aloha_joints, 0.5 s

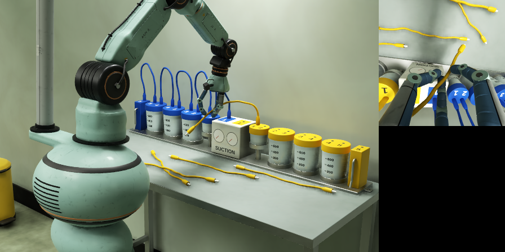R joints 1 38 88 10 54 -78, 538 26 185, -8 13 -99, 33 94 10, 16, tips 0 -10 147, 24 14 146, -9 5 147. Torso joints 315. Base. Camera -986 -1175 676, 73 63 -27, 65 -76 0
[0.013, 0.667, 1.540, 0.166, 0.946, -1.359, 0.11, 0.000, -0.010, 0.147, 0.024, 0.014, 0.146, -0.009, 0.005, 0.147, 0.315, 0.000, 0.000, 0.000]

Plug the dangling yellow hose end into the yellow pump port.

[-0.032, 0.683, 1.611, 0.165, 0.872, -1.321, 0.11, 0.000, -0.010, 0.146, 0.024, 0.014, 0.146, -0.008, 0.005, 0.146, 0.315, 0.000, 0.000, 0.000]
